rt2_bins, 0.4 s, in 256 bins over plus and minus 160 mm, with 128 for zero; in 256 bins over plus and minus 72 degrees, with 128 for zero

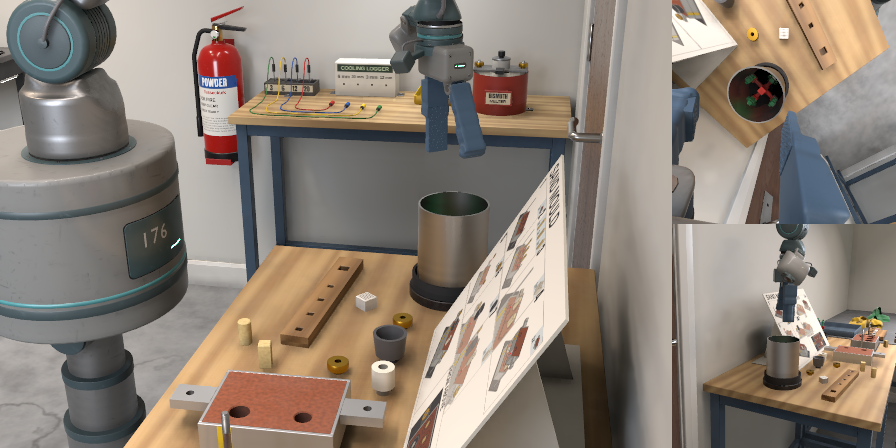R 564 157 219, 1 0 -100, -71 70 -1, 90. Camera 912 -981 582, -38 84 -38, 91 40 -3

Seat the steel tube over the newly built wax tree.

1 128 128 128 128 128 128 0
